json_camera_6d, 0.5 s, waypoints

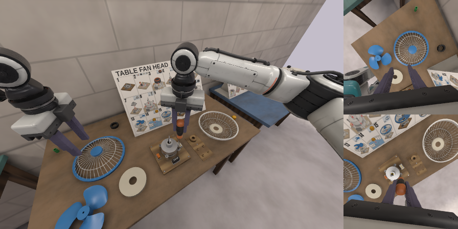R 33 53 455, 0 73 68, 98 13 -14, 29. L -311 102 390, 0 73 68, -12 -68 73, 50. Base. Camera 569, 0 -73 -68
{"right": {"position": [0.033, 0.053, 0.455], "rotation": [0.185, -0.670, 0.719, 0.983, 0.125, -0.137], "gripper": 0.029}, "left": {"position": [-0.311, 0.102, 0.390], "rotation": [-0.993, 0.086, -0.086, -0.122, -0.675, 0.727], "gripper": 0.050}, "base": [0.000, 0.000, 0.000]}

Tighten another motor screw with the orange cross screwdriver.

{"right": {"position": [0.034, 0.055, 0.457], "rotation": [0.928, -0.256, 0.271, 0.373, 0.632, -0.679], "gripper": 0.000}, "left": {"position": [-0.311, 0.102, 0.390], "rotation": [-0.993, 0.086, -0.086, -0.122, -0.675, 0.728], "gripper": 0.050}, "base": [0.000, 0.000, 0.000]}
